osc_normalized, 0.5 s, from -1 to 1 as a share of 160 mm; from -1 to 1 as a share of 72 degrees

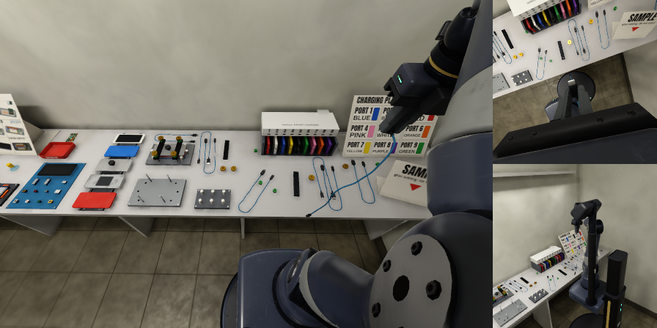R 312 -141 1286, 16 -2 -99, -7 -100 1, 15. Base. Head 0 52. Camera 15 153 1541, 61 0 -79, 0 -100 0

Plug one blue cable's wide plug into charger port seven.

[0.000, 0.000, 0.000, 0.000, 0.000, 0.000, 1.00, 0.000, 0.000, 0.000, 0.000, 0.000]
